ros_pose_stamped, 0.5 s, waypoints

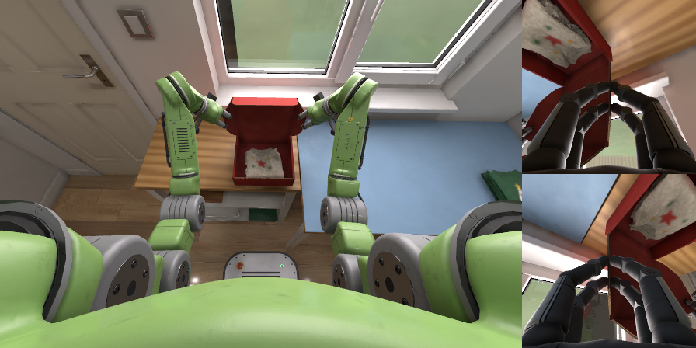R 609 -167 248, 48 26 -84, -55 83 -6, 0, tips 18 -6 147, 18 8 147, -18 8 148, -18 -9 148. L 614 140 246, 47 -27 -84, 58 81 6, 0, tips 19 7 147, 18 -7 147, -18 -7 147, -18 10 147. Base. Head 0 62. Camera 98 0 779, 47 0 -88, 0 -100 0
right_pose: {position: {x: 0.6092, y: -0.1673, z: 0.2477}, orientation: {x: -0.286, y: 0.915, z: 0.056, w: 0.278}}
right_gripper: {position: 0.0000}
right_thumb: {thumb_x: 0.0184, thumb_y: -0.0064, thumb_z: 0.1468}
right_index: {index_x: 0.0184, index_y: 0.0084, index_z: 0.1468}
right_middle: {middle_x: -0.0184, middle_y: 0.0076, middle_z: 0.1478}
right_ring: {ring_x: -0.0184, ring_y: -0.0087, ring_z: 0.1477}
left_pose: {position: {x: 0.6143, y: 0.1404, z: 0.2464}, orientation: {x: 0.301, y: 0.910, z: -0.059, w: 0.279}}
left_gripper: {position: 0.0000}
left_thumb: {thumb_x: 0.0188, thumb_y: 0.0071, thumb_z: 0.1470}
left_index: {index_x: 0.0184, index_y: -0.0067, index_z: 0.1471}
left_middle: {middle_x: -0.0184, middle_y: -0.0069, middle_z: 0.1473}
left_ring: {ring_x: -0.0184, ring_y: 0.0098, ring_z: 0.1473}
base: {forward: 0.0000, left: 0.0000, turn_left: 0.000}
head: {pan: 0.000, tilt: 1.082}

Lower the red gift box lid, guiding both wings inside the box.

right_pose: {position: {x: 0.6056, y: -0.1632, z: 0.2470}, orientation: {x: -0.251, y: 0.924, z: 0.049, w: 0.284}}
right_thumb: {thumb_x: 0.0184, thumb_y: -0.0036, thumb_z: 0.1449}
right_index: {index_x: 0.0184, index_y: 0.0037, index_z: 0.1438}
right_middle: {middle_x: -0.0184, middle_y: 0.0006, middle_z: 0.1439}
right_ring: {ring_x: -0.0184, ring_y: -0.0021, ring_z: 0.1439}
left_pose: {position: {x: 0.6106, y: 0.1362, z: 0.2463}, orientation: {x: 0.263, y: 0.921, z: -0.051, w: 0.281}}
left_thumb: {thumb_x: 0.0188, thumb_y: 0.0054, thumb_z: 0.1458}
left_index: {index_x: 0.0184, index_y: -0.0007, index_z: 0.1441}
left_middle: {middle_x: -0.0184, middle_y: 0.0001, middle_z: 0.1443}
left_ring: {ring_x: -0.0184, ring_y: 0.0046, ring_z: 0.1445}
base: {forward: -0.0001, left: -0.0002, turn_left: 0.000}
